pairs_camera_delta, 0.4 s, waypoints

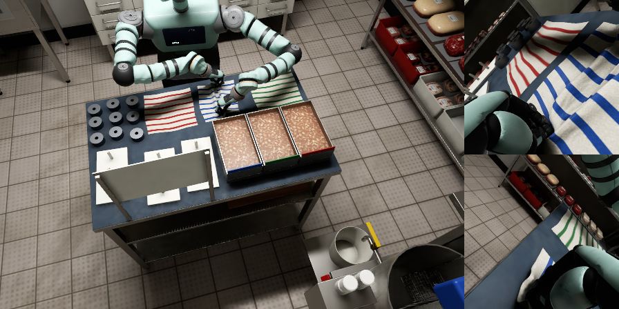R -70 -329 1591, 0 50 87, 97 -21 13, 0, tips 11 46 98, 17 34 102, 3 38 103. L -32 -195 1513, 0 50 87, 97 -22 12, 0, tips 12 -50 98, 19 -48 104, 2 -55 103. Base. Camera 2075, 0 -50 -87

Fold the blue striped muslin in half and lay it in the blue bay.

R: position x=+0 y=-7 z=-11 thumb thumb_x=+6 thumb_y=+22 thumb_z=-17 index index_x=-3 index_y=-19 index_z=-13 middle middle_x=+2 middle_y=-11 middle_z=-7 | L: position x=+0 y=-6 z=-10 rotation rx=-0.1 ry=+0.1 rz=+0.0 thumb thumb_x=+7 thumb_y=-23 thumb_z=-17 index index_x=-2 index_y=+21 index_z=-10 middle middle_x=+1 middle_y=+11 middle_z=-3 | base forward=+0 left=+0 turn_left=+0.0
